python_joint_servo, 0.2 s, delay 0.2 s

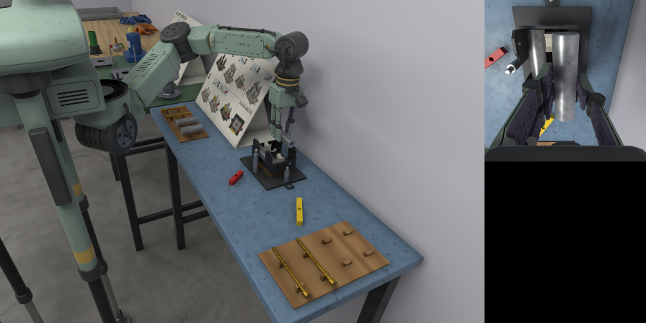R joints -43 111 80 102 -113 -95 -150, 691 -100 129, 0 0 -100, 100 -3 0, 27. Torso joints 617. Base. Camera 171 -796 603, 40 72 -56, 88 -47 3
arm.servo_j([-0.744, 1.945, 1.396, 1.780, -1.969, -1.656, -2.626])
arm.gripper.move(0.027)
torso.move(0.617)
base.move(0.000, 0.000, 0.000)

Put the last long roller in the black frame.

arm.servo_j([-0.746, 1.932, 1.402, 1.789, -1.959, -1.646, -2.626])
arm.gripper.move(0.018)
